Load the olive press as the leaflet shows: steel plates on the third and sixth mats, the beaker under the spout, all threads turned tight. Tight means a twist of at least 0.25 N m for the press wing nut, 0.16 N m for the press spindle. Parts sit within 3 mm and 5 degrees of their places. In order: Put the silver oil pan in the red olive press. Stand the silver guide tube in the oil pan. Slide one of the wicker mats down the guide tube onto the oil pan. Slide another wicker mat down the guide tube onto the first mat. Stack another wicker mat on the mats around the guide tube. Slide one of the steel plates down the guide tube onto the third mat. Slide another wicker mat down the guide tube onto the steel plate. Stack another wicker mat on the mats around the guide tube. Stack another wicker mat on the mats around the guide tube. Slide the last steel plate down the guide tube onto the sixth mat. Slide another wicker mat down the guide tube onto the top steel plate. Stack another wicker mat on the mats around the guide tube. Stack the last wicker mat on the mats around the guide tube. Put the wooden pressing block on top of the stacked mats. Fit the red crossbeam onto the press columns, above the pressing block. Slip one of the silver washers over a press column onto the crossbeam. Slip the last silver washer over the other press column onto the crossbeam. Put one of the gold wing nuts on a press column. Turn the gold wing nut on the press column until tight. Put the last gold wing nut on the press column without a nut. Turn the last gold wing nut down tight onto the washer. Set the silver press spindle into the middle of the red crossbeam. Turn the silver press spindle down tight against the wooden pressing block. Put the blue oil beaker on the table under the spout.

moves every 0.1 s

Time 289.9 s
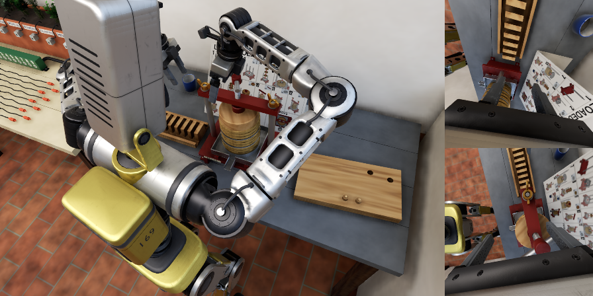C554 R490653422475596510542501591109e547613360 L447683469531594486542499591056e370652444

R543501486e524504472
R530501468
R510501457
R488500460
R469500470
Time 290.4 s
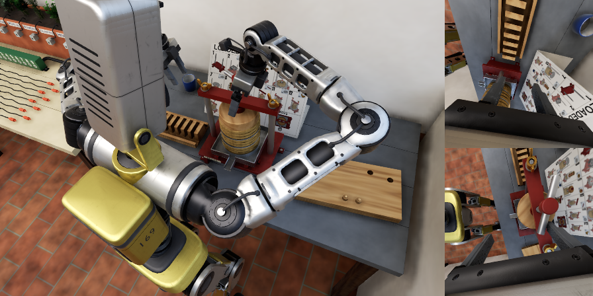C554 R500654406475596511542500591110e558615344 L448683469531594486542499591056e369652444

R458500488
R457500510
R468501529e474491532
R487501542
R509501541
